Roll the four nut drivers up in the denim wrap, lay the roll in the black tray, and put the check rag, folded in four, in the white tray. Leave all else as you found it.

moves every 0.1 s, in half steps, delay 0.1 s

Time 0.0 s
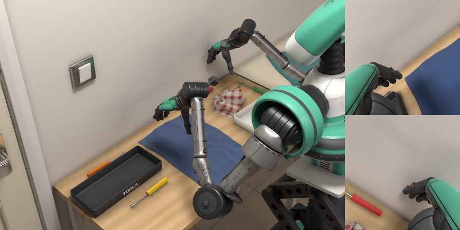C538 R542773669501600500432501573096t515488623i521606624m504606625r487607622l472604602e625773633 L496768575500600499569499428096t515512623i521394624m504394625r487393622l472396602e522774493

hold
B499504500
B498513500
B497526500
B495537500
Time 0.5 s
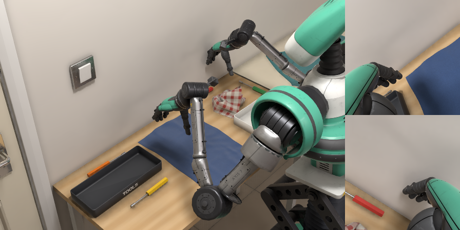C538 R540773667500600500432501573096t515488623i521606624m504606625r487607622l472604602e624773632 L495768573500600499569499428096t515512623i521394624m504394625r487393622l472396602e521774491

B494544500
B494546500
B494543500
B495537500
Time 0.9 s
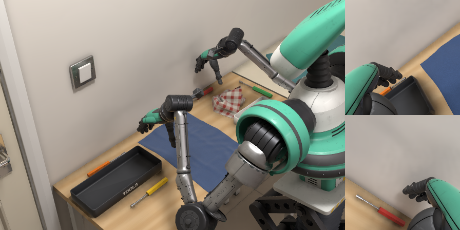C538 R528773651501600500431501573096t515488623i521606624m504606625r487607622l472604602e613773618 L482768558500600500569499428096t515512623i521394624m504394625r487393622l472396602e510774478

R503500503 B496527500
L503498503 B498515500
hold
hold
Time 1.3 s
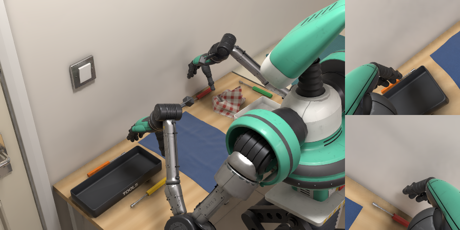C538 R521773644501600500432500573096t515488623i521606624m504606625r487607622l472604602e605773609 L476768550501600500569499428096t515512623i521394624m504394625r487393622l472396602e503774469

hold
hold
hold
hold
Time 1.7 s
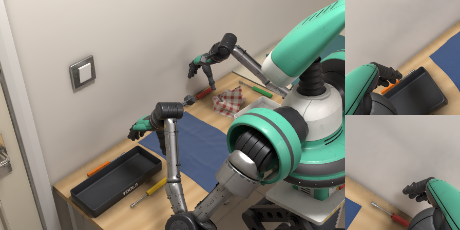C538 R522773644501600500432501573096t515488623i521606624m504606625r487607622l472604602e605773609 L477768551500600499569499428096t515512623i521394624m504394625r487393622l472396602e503774469

hold
hold
hold
Li501500500r500513502l500503502
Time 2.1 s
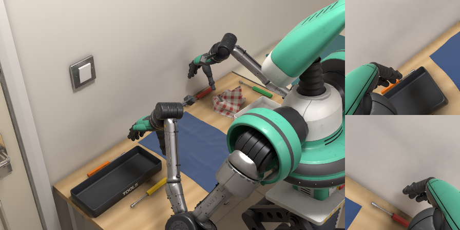C538 R522773644501600500432501573096t515488623i521606624m504606625r487607622l472604602e605773609 L477768551500600499569499428096t515512623i521394624m504394625r487393622l472396602e503774469

Li502500500m501500500r500540494l502524507
Li502500500m502500500r502561468l506556494
Lr503551450l507561465
Lr502524457l504537454
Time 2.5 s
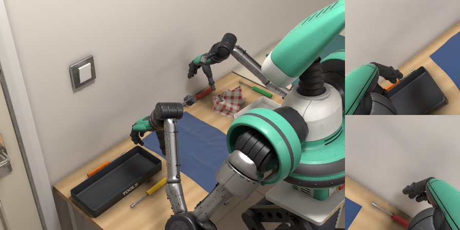C538 R522773644501600500432501573096t515488623i521606624m504606625r487607622l472604602e605773609 L477768551500600499569499428096t515512623i523394624m505394625r488448603l476440605e503774469

Lr501505478l501509465
Ll500500488
Lr500500495l501499495
Lr500499496
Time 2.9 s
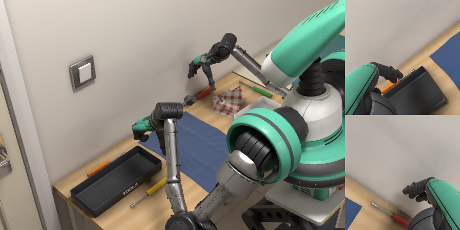C538 R522773644501600500432501573096t515488623i521606624m504606625r487607622l472604602e605773609 L477768551500600499569499428096t515512623i523394624m506394625r490461570l478462562e503774469

Ri501500500r500487501l500497502
Ri502500500m501500500r500460494l502476507
Ri502500500m502500500r502439468l506444494
Rm502500500r503450451l507439465
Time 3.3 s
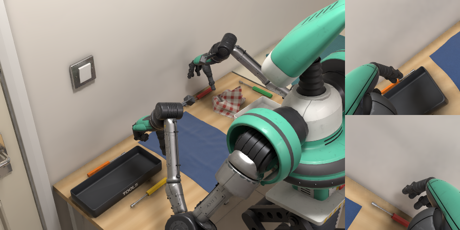C538 R522773644501600500432501573096t515488623i522605624m504606625r487577620l473588608e605773609 L477768551500600499569499428096t515512623i523394624m506394625r490460567l479461560e503774469

Rr502476453l504463454
Rr501496474l501491465
Rr500500491l500500488
Rl501500498
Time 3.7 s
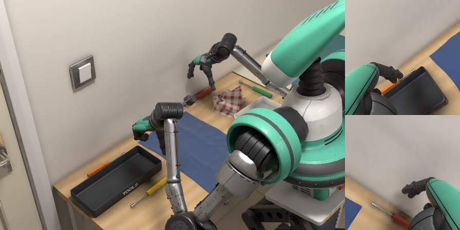C538 R522773644501600500432501573096t515488623i523606624m506606625r490540567l478538563e605773609 L477768551500600499569499428096t515512623i523394624m506394625r490460567l479461560e503774469

R500492500l501500498 L500492500
R500476500l501500498e498480492 L502478499e501478496
R502460499501500502500e500462485 L502462499e504456491
R501446498l500501499e502446485 L501448498502500501500e504442491
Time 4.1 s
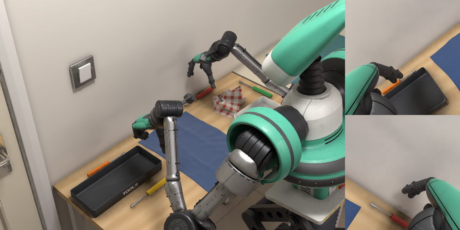C538 R522770645501600500432501573096t515488623i523606624m506606625r490540567l479538561e605772609 L477765551500600500569499428096t515512623i523394624m506394625r490460567l479461560e502772469

R503444497e497446488 L503444497e499444496
R500446500e497448490 L500446500e498446499
R498456501e499450490 L498454501e501450498
R498464501e503454489 L498462501e505452494
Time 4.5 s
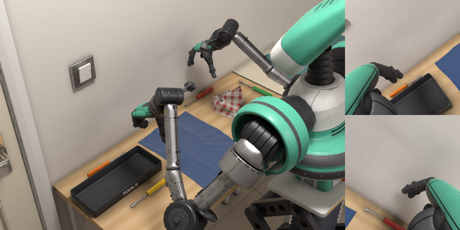C538 R522758644500600500431500573096t515488623i523606624m506606625r490540567l479539560e604761606 L477753550500600500569500428096t515512623i523394624m506394625r490460567l479461560e502760468

R500462500e503454489 L500460500e505454494
R502460499e503454489 L502460499e503452497
R502460499e501454489 L502460499e503452497
R500464500e501456489 L500464500e503454495
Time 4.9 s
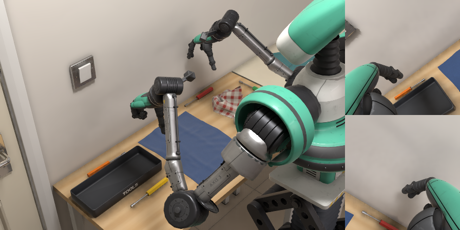C538 R522750644500600500431500573096t515488623i523606624m506606625r490540567l479539560e605751604 L477745550500600500569500428096t515512623i523394624m506394625r490460567l479461560e503750467

R498470501e501458489 L498470501498500501500e506456492
R500484500499500498500e502470487 L498484501e508466491
R500498500 Le505484494
L502502499499500498500
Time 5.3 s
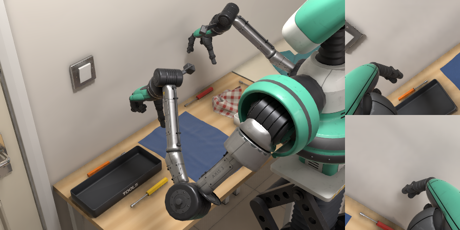C538 R522745644501600500431501573096t515488623i523606624m506606625r490540567l479539560e605742602 L477740550500600499569500428096t515512623i523394624m506394625r490460567l479461560e504741465

L501500502
hold
hold
R516506506501488502500t500505501i500491501m500494500e527502513 L501506496502500501500t500495501i500509501m500506500
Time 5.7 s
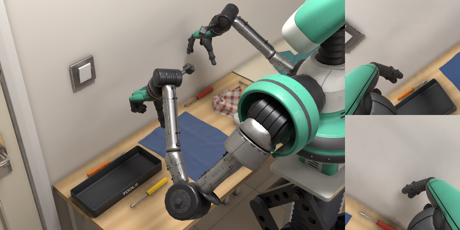C538 R522746644501600500431501573096t515488623i523606624m506606625r490540567l479539560e605743601 L477740551501600499569499428096t515512623i523394624m506394625r490460567l479461560e504741466

R531516512500476500500t500511501i500486501m500489500e553504524 L500516492503500503500t500489501i500514501m500511500
R542526517500468500500t500512501i501486500m500488500e563508523 L502522491t500488501i501514500m500512500
R547530520500462500500t500513500i501489500m500488500 L502522493503498503500t500487500i501511500m500512500
R550532521500460500500t500512500i500488500m500488500 L499530490503498503500t500488500i500512500m500512500
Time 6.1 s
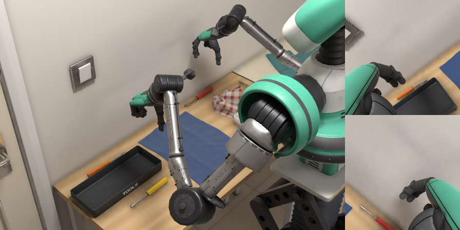C538 R528750647501600500420501560078t515499624i524590625m506595625r490540567l479539560e613743605 L477744549499600501569501428078t515501624i524410625m506405625r490460567l479461560e506742462

R550530521498460501500t500513500i500487500m500488500 L498540486503498503500t500487500i500513500m500512500
R548530522498462501500t500513500i500488500m500488500 L499546484506498505500t500487500i500512500m500512500
R548530522500462500500t500511500i500495500m500488500 L499546484506498505500t500489500i500505500m500512500
R550532521500460500500t500509500i500495500m500493500 L499548484506500505500t500491500i500505500m500507500
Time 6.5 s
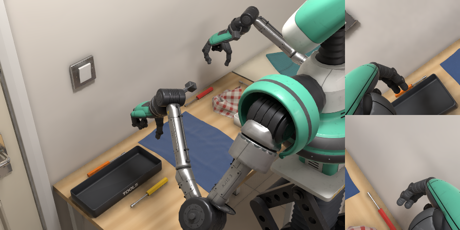C538 R538756651501600500406501534047t515515624i524575625m506579625r490540567l479539560e625745607 L477753547496600504570505429047t515485624i524425625m506421625r490460567l479461560e513745455

R550530521499460502500t500502500m500495500 L499550484504500505500t500498500m500505500
R550532523498462501500t500502500i500497500m500497500 L499550484504498507500t500497500i500503500m500503500
R548532524500462500500t500502500r500500499 L497550484506498505500r500500499
R548532522500460500500t500510498i499495499m500495498r500500498l500500498 L497550484506498505500t500490498i499505499m500505498r500500497l500500498
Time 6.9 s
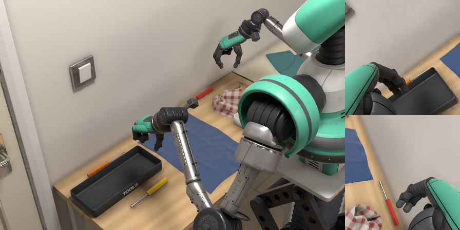C538 R549763656500600500400500506037t515520624i524572625m506572625r490540567l479539560e633745609 L476763543492599507570510430036t515479624i524428625m506428625r490460567l479461560e521746448

R549532519500460500500t500501500i500499500m500499500r500500499l500500499 L499550484506498505500t500499500i500501500m500501500r500500499l500500499
R550530521500462500500t500499500i500501500m500501500 L499550484506498507500i500499500l500500501
R548532522500462500500r500500501l500500501 L499550484504498507500m501498501r500500501l500500501
R548530522500460500500 L499548484504498505500
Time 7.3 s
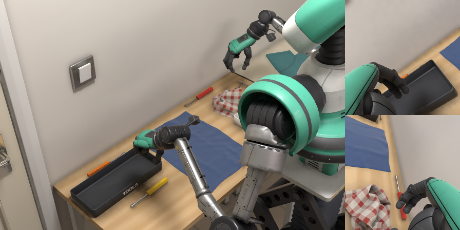C538 R559770660500600500403500478033t515523624i524571625m506571625r490540565l478539559e638742611 L476774540489599511571516431032t515477624i524429625m506429625r490460565l479461559e530747442

R548532524500460500500 L498544486506498505500m500499500
R548530524500460500500 L498542486506498505500
R550532521499460498500l501500500 L498542486
R550530521500460500500 L499534488503498503500
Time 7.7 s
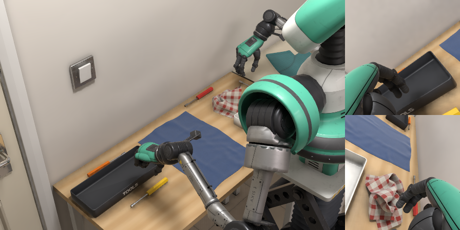C538 R569777665499600500413499450034t515522624i524572625m506572625r490540566l478539560e638739614 L475783537485598514571520432034t515478624i524428625m506428625r490460566l479461559e538747439

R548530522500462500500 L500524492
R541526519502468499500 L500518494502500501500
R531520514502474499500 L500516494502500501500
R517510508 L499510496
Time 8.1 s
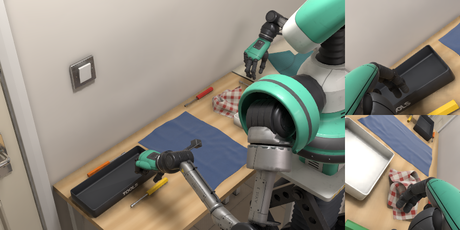C538 R578783669499600500429499430034t515522624i524572625m506572625r490540566l479539560e636734618 L475789536484597516571522433034t515478624i524428625m506428625r490460566l479461559e541747438

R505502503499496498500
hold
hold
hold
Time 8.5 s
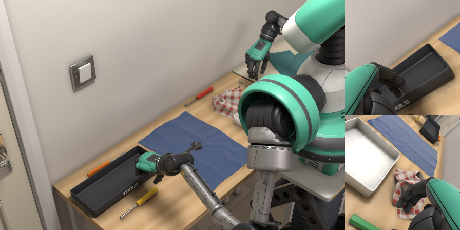C538 R580783669500600499432499427034t515522624i524572625m506572625r490540566l479539560e635733619 L475789535484597516571523433034t515478624i524428625m506428625r490460566l479461559e542747438

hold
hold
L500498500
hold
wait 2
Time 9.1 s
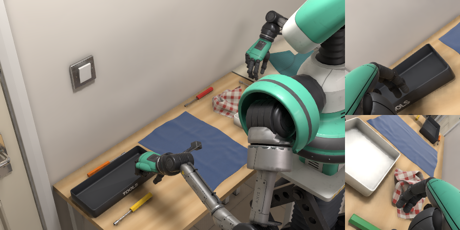C538 R580783669500600500431500427034t515522624i524572625m506572625r490540566l479539560e635733619 L475789535484597516571523433034t515478624i524428625m506428625r490460566l479461559e542747438

R502514501 L489506482494500495500
R506528505 L477512465489498491500
R506542507 L466520445483498484500
R506546507 L461526436481498478500
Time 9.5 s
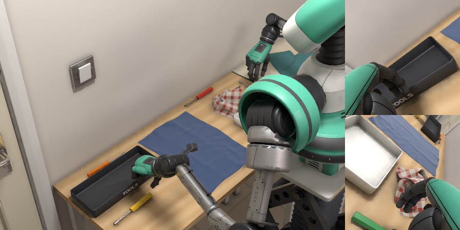C538 R581787670500600499431499427034t515522624i524572625m506572625r490540566l479539560e634733619 L472791530488599511572516433034t515478624i524428625m506428625r490460566l479461559e540746436

R506540505 L463520444484498482500
R506528505502502499500 L474514460488498487500
R503514503 L488506479
L496500493498500499500
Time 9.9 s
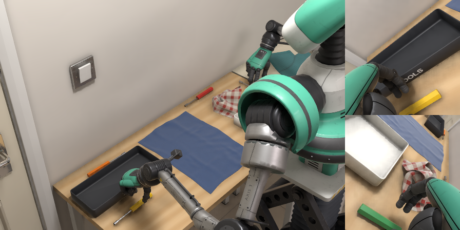C538 R581795671500600500431500428034t515522624i524572625m506572625r490540566l479539560e631732619 L466795519500600500574500433034t515478624i524428625m506428625r490460566l479461559e532740433

R502500499
hold
R500500500
hold
R500506500 L501506502500502500500
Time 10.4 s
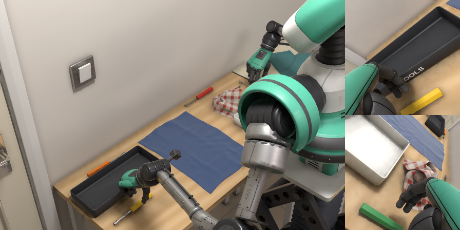C538 R582795671500600500431500428034t515522624i524572625m506572625r490540566l479539560e632733619 L466795519500600500574500433034t515478624i524428625m506428625r490460566l479461559e531739433

R498518501500498500500 L501518502500504500500
R499524502 L501526502500506500500
R499524502 L499528502500506500500
R500518500 L498520501500504500500
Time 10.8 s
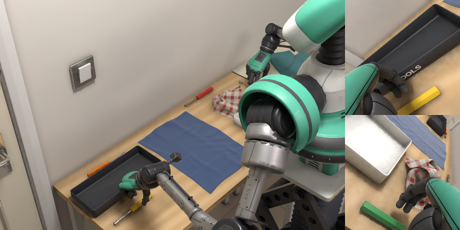C538 R581799671500600500431500427034t515522624i524572625m506572625r490540566l479539560e629732619 L466798519500600500573500431034t515478624i524428625m506428625r490460566l479461559e531739433

L500508500500502500500
hold
hold
hold
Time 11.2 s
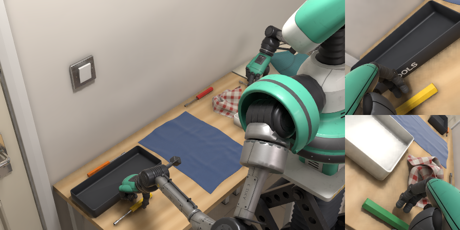C538 R581801671500600500431500427034t515522624i524572625m506572625r490540566l479539560e628732619 L466801520500600500571500430034t515478624i524428625m506428625r490460566l479461559e530740433

R501500502 L500500500
R500502500 L500502500
R500502500 L500504500
R500502500 L500504500
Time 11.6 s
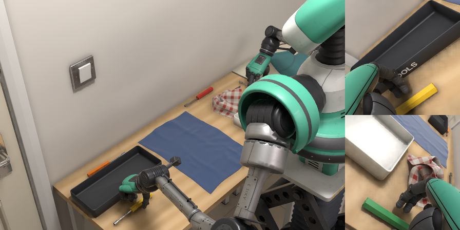C538 R581801671500600500431500427034t515522624i524572625m506572625r490540566l479539560e628731619 L466801520500600500571500430034t515478624i524428625m506428625r490460566l479461559e530740433

R500502500 L500504500
hold
L500502500
L500502500
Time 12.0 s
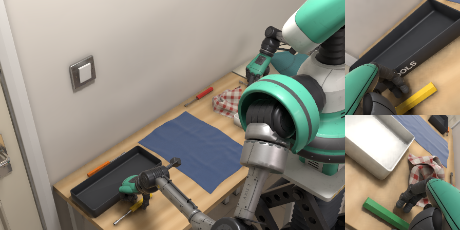C538 R581802671500600500431500427034t515522624i524572625m506572625r490540566l479539560e627731619 L466802520500600500571500430034t515478624i524428625m506428625r490460566l479461559e530740434

R500502500 L500504500
L500504500
hold
hold
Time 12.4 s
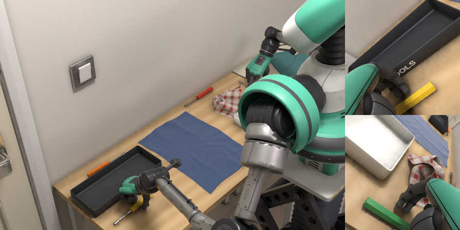C538 R581802671500600500431500427034t515522624i524572625m506572625r490540566l479539560e627731619 L466803520500600500571500430034t515478624i524428625m506428625r490460566l479461559e530740434

hold
L500500500
R502500499 L500502500
R502502499 L500504500
R500502500 L500504500
L500504500
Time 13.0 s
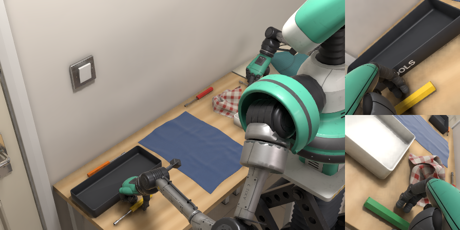C538 R582802671500600500431500427034t515522624i524572625m506572625r490540566l479539560e627731619 L466804520500600500571500430034t515478624i524428625m506428625r490460566l479461559e530740434

R500500500
R500502500 L502504499
hold
R500502500
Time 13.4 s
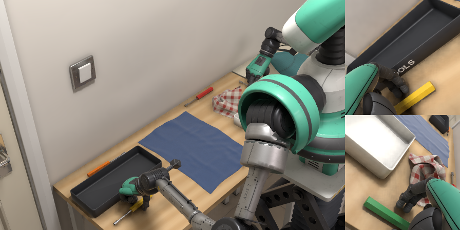C538 R581803671500600500431500427034t515522624i524572625m506572625r490540566l479539560e627731619 L466804520500600500571500430034t515478624i524428625m506428625r490460566l479461559e530741434

hold
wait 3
R500502500
hold
R500502500 Lt501501500
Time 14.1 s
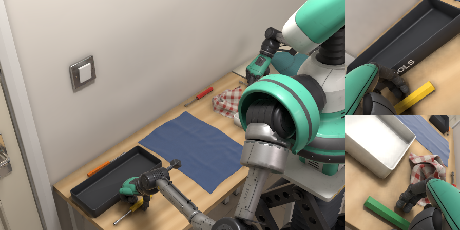C538 R582803671500600500431500427034t515522624i524572625m506572625r490540566l479539560e626731619 L466804520500600500571500430034t515477624i524428625m506428625r490460566l479461559e530741434

R498502501
hold
R500502500
L500504500
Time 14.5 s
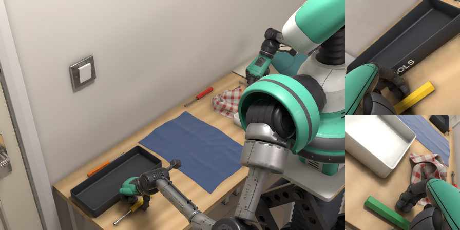C538 R581804671500600500431500427034t515522624i524572625m506572625r490540566l479539560e626731620 L466804520500600500571500430034t515478624i524428625m506428625r490460566l479461559e530741434

hold
Lt501501501
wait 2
L501504498
R500502500 L503506497
R500504500t500500501
L501506498502500499500t500501500
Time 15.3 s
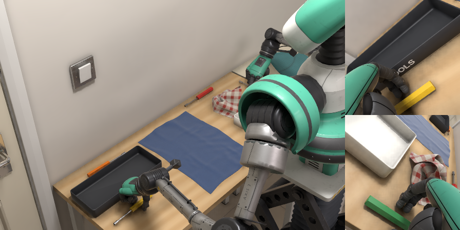C538 R582804671500600500431500427034t515522624i524572625m506572625r490540566l479539560e626731620 L466804520500600500571500430034t515477625i524428625m506428625r490460566l479461559e530740434

Rt500504500i500495500m500495500 Lt500494500i500505500m500505500
Rt500510500i500490500m500489500 Lt500488500i500511500m500511500
Rt500513500i500489500m500489500 Lt499488500i500511500m500512500
Rt500510500i500492500 L500506500t500494499i500504500m500502500
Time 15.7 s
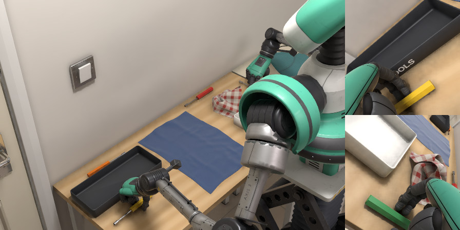C538 R582804671500600500431500427024t515525625i524565625m506565625r490540566l479539560e626731620 L466804519500600500571500430023t515474626i524436625m506436625r490460566l479461559e530740434

Rt501511497i499496499m500496499r500500499l500500499 L498506501t501489497i500503499m500503499r500500499l500500499
R498504499t502518494i499493498m500493497r500500497l500500497 Lt502482494i499506498m500507497r500500497l500500497
Rt502524491i498490496m500491496 Lt502476492i498510497m500511496l501500497
Rt502521493m499490496r500500497l501500497 Li498511497r500500497
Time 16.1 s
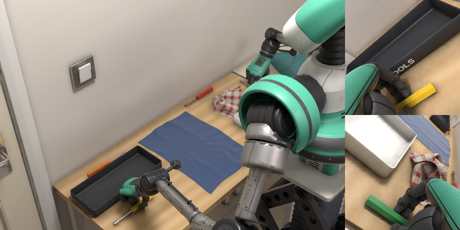C538 R582804671500600500431500427013t515532624i523561625m506560625r490540564l479539558e626731620 L466804519500600500571500430013t515467624i524439625m506439625r490460564l478461558e531740434

Ri498489496m499490496r500500497l501501498 Lr500500497l501499498
Rt502520493l501501498 Lm499510496l501499498
Rr500500497l500500498 Lr500500497l500500498
Ll500500498
Rr500501497l500500498 Lr500499497l500500498
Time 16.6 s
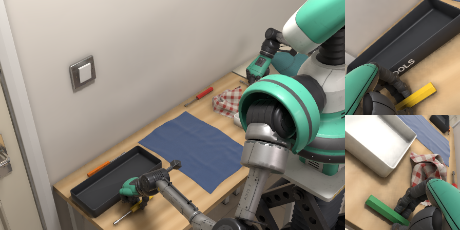C538 R582804671500600500431500427012t515532624i523560625m506560625r490540560l479540554e626730620 L466804519500600501571500430012t515467624i523439625m506439625r490460560l479460554e531740434

R498492499 L500494500
R498474499 L500474500r500499498l500499498
R499450498r500501498l500501498 L500450500
R501430498 L502434499
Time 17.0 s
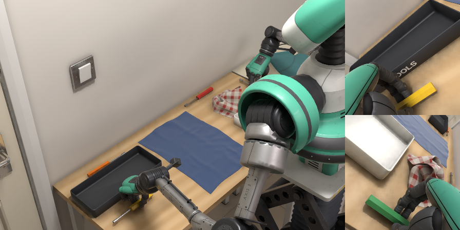C538 R581800671500600500431500427012t515532624i523560625m506560625r490541558l479540553e627731619 L466801519500600501571500430012t515466624i523439625m506439625r490459557l479459552e531740433

R498420492500502500500 L514436513t502480493r499499499l500499499
R492418486499506498500r499502499l500501499 L538452537
R486438479499510496500 L558474558
R480470474499512496500 L569492572498502501500i499511496r500498499
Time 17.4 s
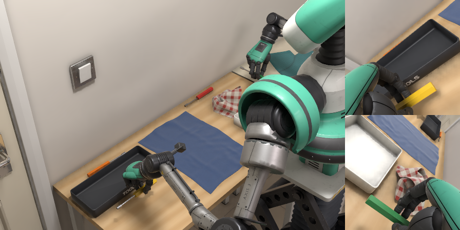C538 R580784669501600501429501429012t515532624i523560625m506560625r490542556l478541551e635733618 L471789524500600501571500430012t515466624i523439625m506439625r490458556l478458551e530738432

R479494471499514496500 L574502576
R479500471499514496500 L576504576
R479500471499514496500 L575504574501502498500
R479502471499514496500 L576504576
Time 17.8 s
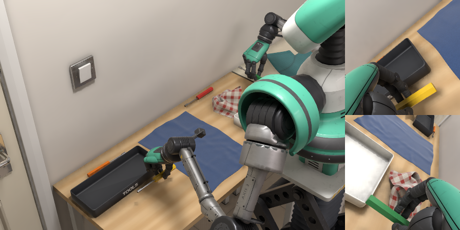C538 R576782664504600500423504437012t515532624i523560625m506560625r490543556l478542550e638737616 L486790540500600500571500429012t515466624i524440625m506439625r490457556l478458551e531746441

R479502471499514496500 L576504576
R479502471499514496500 L576504576
R479502471499514496500 L574504576
R479502471499514498500 L574504576
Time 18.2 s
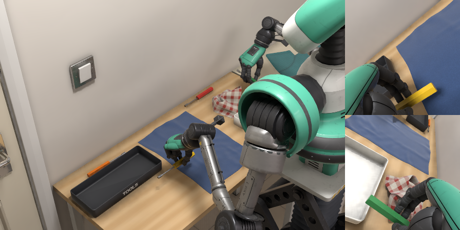C538 R572782657508600499417506445012t515532624i523560625m506560625r490543556l478542550e640740612 L502791556500600500570500429012t515466624i524440625m506439625r490457556l478458551e535755454

R481502470499514496500 L575504574500502500500
R479502471499514496500 L575504574
R479502471499514496500t501520493m500490495 L573506573
R479502471501514496500 L570512569e520512563
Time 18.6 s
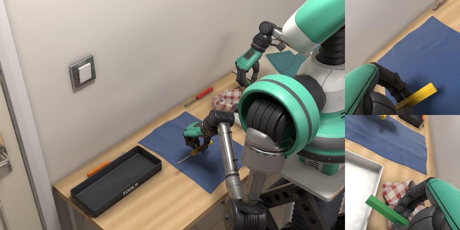C538 R568783651510599498412508454012t515532624i523560625m506560625r490543556l478542550e641743609 L518792572500600500569499428012t515466624i524440625m506439625r490457556l478458551e541761469

R479502471501514496500 L553526553e504504543
R479500471501514496500 L527544528
R479500471499514496500 L509550508
R479502471499514496500 L501544498
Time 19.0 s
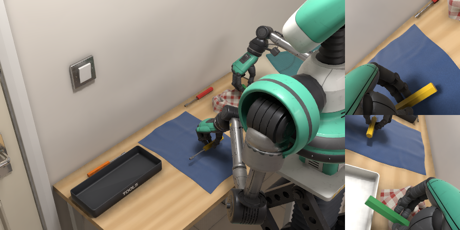C538 R563783645513599497408511463012t514533624i523559625m507559624r490543556l478542550e641746607 L527799581500600499569499428012t515466624i524440625m506439625r490457556l478458551e543763479

R479502471501514496500 L499528498t501490497i499505498m500505498
R479502471501514496500 Lt501500500i500501500m500501500
R479502471501512496500 Lt500501500i500499500m500499500
R479502471499512496500 Lt500501500i500498500m500498500
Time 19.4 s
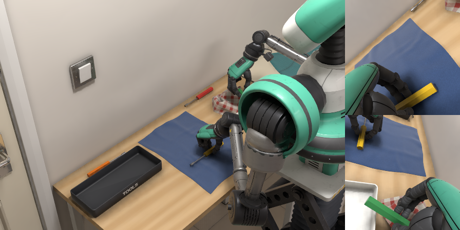C538 R559784639516599496405514473011t514533624i523559625m507559624r490543556l478542550e640748604 L527804581500600500569500428014t516468625i524439625m506439626r490457556l478458551e544763478

R479500471499514496500 Lt500501500i500498500m500497500
R479500471501514496500 Lt500502500i500497500m500497500
R479502471501514496500 L499488498t500505500i500496500m500496500r500502504l500501503
R480502473501514496500 L499470498t500504500
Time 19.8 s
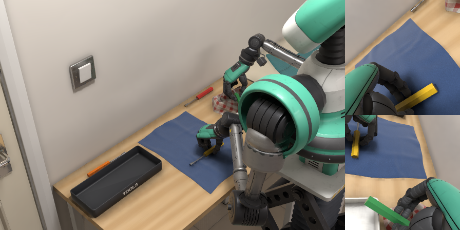C538 R555784633519598494403518482011t514533624i523559625m507559624r490543556l478542550e638750602 L527803581500600500569500428019t515470625i524436625m506435626r490457556l478458551e544763478

R482502472499514496500 L487454498t500504500i499497500m500497500r500502507l501502506
R479502471499514496500 L463442494t500508500i499492500m500493500l501501503
R479502471501514496500 L436450487t500513500i500487500m500488500l500500503
R479502471501514496500 L411466482t500516500i500484500m500484500r500500502l500500502
